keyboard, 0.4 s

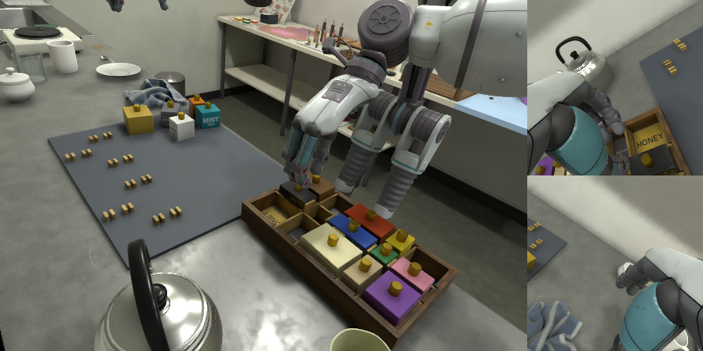R -342 177 1085, 0 100 0, -76 0 -64, 119, tips 21 -14 152, 30 130 154, 6 130 155. L 112 316 489, -1 100 -3, 66 3 75, 28, tips 21 -34 153, 34 -82 155, 9 -82 155. Base. Camera 1339, 6 56 82, 99 -10 0

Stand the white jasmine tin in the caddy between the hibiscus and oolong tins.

L> a67 r1 w69 e6
